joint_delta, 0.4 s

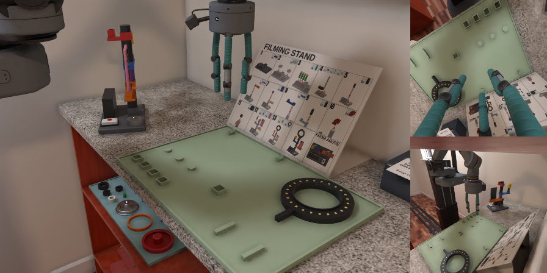R joints 67 -67 43 91 -14 54 -29, 535 -141 1105, 0 1 -100, -24 97 1, 58. Torso joints 975. Camera -2 -810 1386, 52 74 -43, 82 -57 -1

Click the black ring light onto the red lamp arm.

R553579602421503467300500 T501
